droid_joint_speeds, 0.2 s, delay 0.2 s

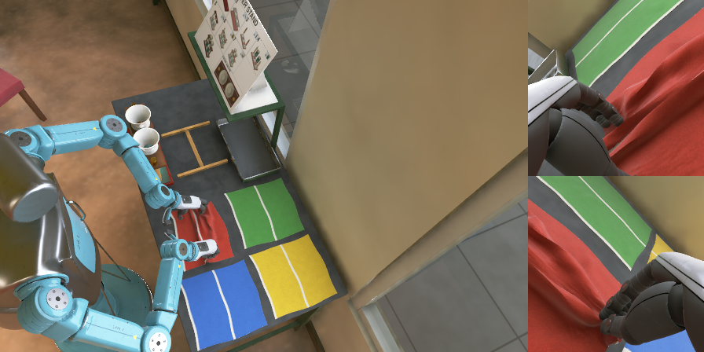R joints 46 31 -68 104 15 -76 67, 491 -122 41, 1 0 -100, 100 0 1, 0, tips 13 42 124, 21 51 125, 4 54 124. L joints 66 23 -96 93 22 -69 88, 498 63 14, 1 0 -100, -100 1 -1, 70, tips 15 0 124, 21 -79 125, 4 -92 125. Torso joints 358. Base. Camera 347 -605 1500, 28 42 -86, 91 -39 10

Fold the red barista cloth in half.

[0.00, 0.00, 0.00, -0.01, 0.00, 0.01, 0.00, 1.00, 0.000, 0.000, 0.000, 0.000, 0.000, 0.000, 0.000, 0.000, 0.000, 0.00, 0.00, 0.00, -0.01, 0.00, 0.00, 0.00, 0.57, 0.009, -0.133, 0.000, -0.005, 0.015, -0.007, 0.005, 0.057, 0.000, 0.000, 0.000, 0.000, 0.00]
